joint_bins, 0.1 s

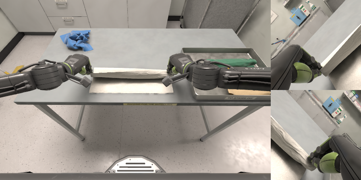R joints 90 54 -108 127 19 -62 83, 498 -161 894, 35 -1 -94, 91 23 33, 0, tips 18 50 122, 27 49 125, 6 42 123, -10 43 56, -22 42 51. L joints 79 65 -97 126 21 -53 71, 498 212 890, 34 0 -94, -91 25 -33, 0, tips 15 -45 124, 24 -50 126, 6 -47 125, -10 -43 56, -22 -42 51. Torso joints 370. Base. Head 0 55. Camera 94 0 1327, 57 0 -82, 0 -100 0

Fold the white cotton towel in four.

121 130 126 131 114 128 131 0 128 128 128 128 128 128 128 128 128 128 128 128 128 128 128 119 130 127 133 111 128 135 0 128 128 128 128 128 128 128 128 128 128 128 128 128 128 128 128 128 128 128 128 128
